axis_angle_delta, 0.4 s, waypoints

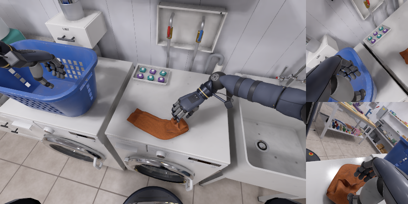R 467 -140 169, -9 19 -98, -42 88 21, 42, tips 15 18 124, 21 75 125, 4 76 125, -13 76 121, -27 78 109. L 479 331 407, 0 0 -100, -94 34 0, 32, tips 15 -23 124, 21 -70 125, 4 -70 125, -12 -71 122, -27 -73 109. Base. Head 0 54. Camera 123 0 767, 59 0 -81, 0 -100 0

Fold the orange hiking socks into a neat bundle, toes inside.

right position: 0.6 -1.2 -6.0; rotation: 0.01 -0.04 1.00 1.3; gripper: 4.2; thumb: 0.0 0.0 0.0; index: 0.0 0.0 0.0; middle: 0.0 0.0 0.0; ring: 0.0 0.0 0.0; little: 0.0 0.0 0.0
left position: 0.0 0.0 0.0; gripper: 3.2; thumb: 0.0 0.0 0.0; little: 0.0 0.0 0.0
base: 0.0 0.0 0.0
